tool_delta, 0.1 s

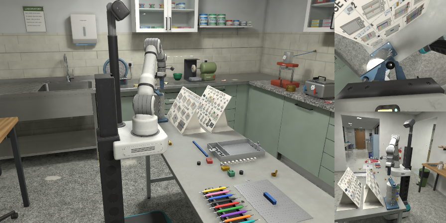R -43 417 1978, 1 100 0, -23 0 -97, 25. Base. Camera 713, 0 30 95, 100 0 0

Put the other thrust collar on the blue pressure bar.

R496500501500500500475 B500500500
